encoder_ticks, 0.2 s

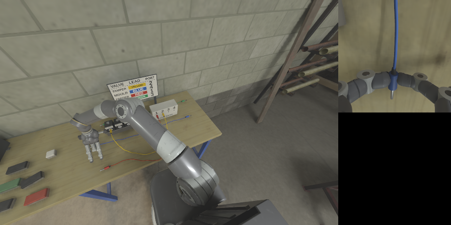R joints -24 68 37 64 -49 66 -141, 548 513 25, -8 12 -99, -100 -4 7, 8, tips 0 -19 156, 30 110 169, 0 13 159, -30 109 169. Torso joints 827. Base. Camera 13 130 833, 62 -23 -75, -34 -94 0
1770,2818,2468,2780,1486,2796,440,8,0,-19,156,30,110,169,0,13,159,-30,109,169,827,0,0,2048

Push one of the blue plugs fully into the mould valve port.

1772,2806,2470,2782,1488,2808,435,0,0,-5,149,30,107,171,0,-11,144,-30,106,171,827,0,0,2048
